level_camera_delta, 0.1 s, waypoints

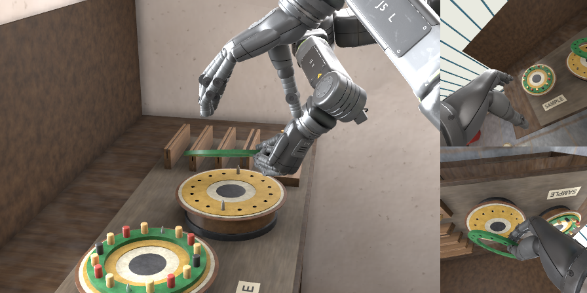R 81 425 981, -64 26 72, -11 90 -42, 2, tips 14 37 124, 24 53 125, 8 54 125, -10 43 56, -22 42 51. L 44 226 682, 0 100 0, 98 0 -21, 96, tips 15 12 123, 21 -106 124, 4 -106 125, -13 -107 122, -28 -104 102. Base. Camera 620, 0 39 92, 100 0 0

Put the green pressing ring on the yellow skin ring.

R510520510520479496498t504535482i496483493m497486493r500500500l501498501 L500500500500499501500 B500500500
